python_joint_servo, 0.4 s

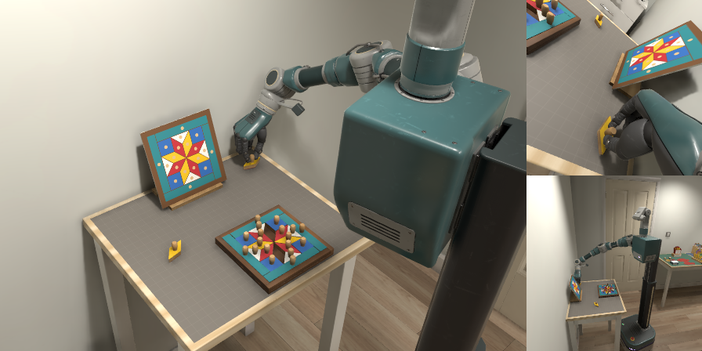R joints 64 44 -94 39 138 -60 -99, 592 -327 32, 0 0 -100, 30 95 0, 3, tips 15 32 124, 16 56 126, 6 44 71, -10 41 63, -21 39 58. Torso joints 818. Camera -163 673 923, 46 -65 -61, -80 -60 3
arm.servo_j([1.116, 0.760, -1.645, 0.689, 2.409, -1.046, -1.730])
arm.gripper.move(0.003)
arm.move_thumb(0.015, 0.032, 0.124)
arm.move_index(0.016, 0.056, 0.126)
arm.move_middle(0.006, 0.044, 0.071)
arm.move_ring(-0.010, 0.041, 0.063)
arm.move_little(-0.021, 0.039, 0.058)
torso.move(0.818)

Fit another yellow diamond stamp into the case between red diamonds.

arm.servo_j([1.200, 0.844, -1.695, 0.850, 2.388, -1.034, -1.655])
arm.gripper.move(0.000)
arm.move_thumb(0.016, 0.041, 0.122)
arm.move_index(0.017, 0.048, 0.123)
arm.move_middle(0.006, 0.044, 0.067)
arm.move_ring(-0.010, 0.040, 0.059)
arm.move_little(-0.021, 0.040, 0.055)
torso.move(0.819)
